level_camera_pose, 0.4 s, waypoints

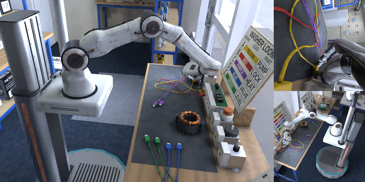R 390 685 1286, 40 71 58, -79 -5 61, 5, tips 20 47 177, 22 85 178, 9 62 105, -14 57 94, -30 56 85. Base. Camera 1555, 1 52 85, 100 -3 0
R597671571540571558421495561005t500500500i500500500m500500500r500500500l500500500 B500500500

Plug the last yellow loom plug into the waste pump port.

R597671572540571558421495561000t501508497i501492497m500500492r500500493l501501493
